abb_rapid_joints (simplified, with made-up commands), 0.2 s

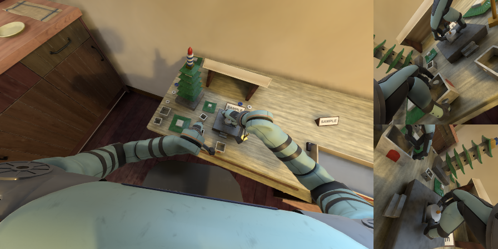R joints 19 39 -34 122 46 -81 27, 420 -146 32, 17 -16 -97, 70 71 1, 19, tips 14 17 91, 14 60 92, 5 37 56. L joints 27 16 -62 121 33 -122 106, 331 -3 26, 0 0 -100, -99 11 0, 43, tips 13 -1 100, 13 -77 101, 5 -37 62. Torso joints 239. Base. Head 8 58. Camera 125 9 581, 41 8 -91, 14 -99 -2
T_ROB_R: MoveAbsJ [19.2,38.6,-34.4,122.4,46.0,-80.9,26.7], v10, fine, tool0;
T_ROB_R: g_MoveTo 18.8;
T_ROB_R: Set_thumb [13.6,17.4,90.7];
T_ROB_R: Set_index [13.8,60.3,91.5];
T_ROB_R: Set_middle [5.3,37.3,56.4];
T_ROB_L: MoveAbsJ [27.3,16.4,-62.3,120.9,32.8,-121.8,105.9], v10, fine, tool0;
T_ROB_L: g_MoveTo 43.2;
T_ROB_L: Set_thumb [12.9,-1.2,100.1];
T_ROB_L: Set_index [12.8,-77.2,100.7];
T_ROB_L: Set_middle [5.3,-36.7,62.5];
Set_torso [239.0];
Set_base [0.0,0.0,0.0];
Set_head [8.1,57.9];

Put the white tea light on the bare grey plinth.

T_ROB_R: MoveAbsJ [19.2,38.6,-34.4,122.3,46.0,-80.8,26.7], v10, fine, tool0;
T_ROB_R: g_MoveTo 15.3;
T_ROB_R: Set_thumb [13.6,19.0,90.5];
T_ROB_R: Set_index [13.9,56.7,90.5];
T_ROB_R: Set_middle [5.3,37.1,56.1];
T_ROB_L: MoveAbsJ [27.4,16.5,-62.2,120.9,32.8,-121.6,105.9], v10, fine, tool0;
T_ROB_L: g_MoveTo 42.2;
T_ROB_L: Set_thumb [13.0,-3.1,97.5];
T_ROB_L: Set_index [12.7,-74.8,97.6];
Set_base [0.0,0.2,0.0];
